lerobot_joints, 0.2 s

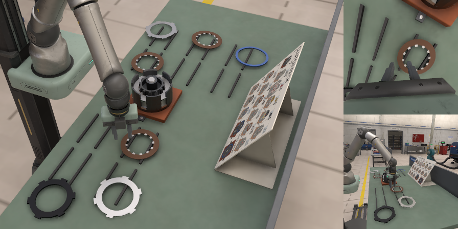R joints 16 30 -15 108 11 44 23, 470 -233 62, -1 1 -100, 87 49 0, 36. Torso joints 520. Base. Camera 1011 -1057 1178, -28 63 -73, 92 39 -1
{"j1.pos": 16.5, "j2.pos": 30.0, "j3.pos": -15.1, "j4.pos": 108.1, "j5.pos": 11.0, "j6.pos": 43.7, "j7.pos": 22.7, "grip.pos": 32, "t1.pos": 520.2, "forward.pos": 0.0, "left.pos": 0.0, "turn_left.pos": 0.0}

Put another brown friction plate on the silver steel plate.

{"j1.pos": 16.7, "j2.pos": 30.3, "j3.pos": -15.2, "j4.pos": 107.7, "j5.pos": 11.1, "j6.pos": 43.6, "j7.pos": 22.5, "grip.pos": 32, "t1.pos": 520.2, "forward.pos": 0.0, "left.pos": 0.0, "turn_left.pos": 0.0}
